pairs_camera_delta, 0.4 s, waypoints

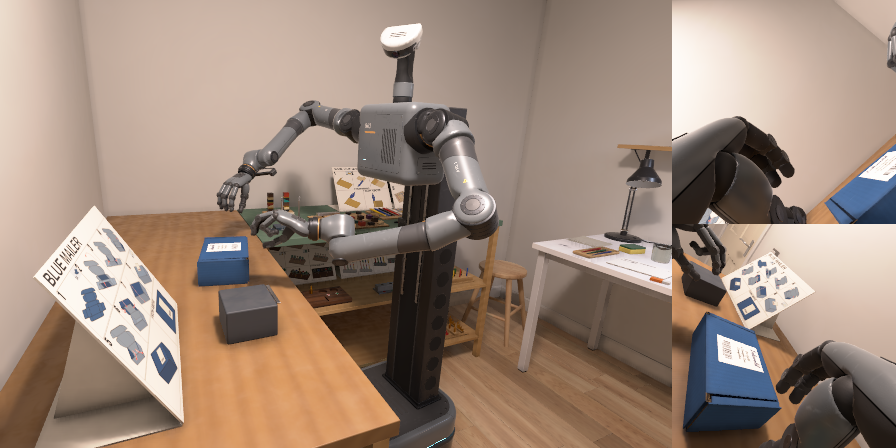R -356 -56 1320, -15 99 -1, -34 -6 -94, 51, tips 17 13 124, 27 80 125, 6 80 125, -16 80 121. L -204 36 1032, -82 56 15, 58 79 19, 30, tips 17 -23 124, 26 -70 124, 6 -70 125, -13 -40 67. Base. Camera 452, 4 -97 -25

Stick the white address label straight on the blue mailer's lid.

done
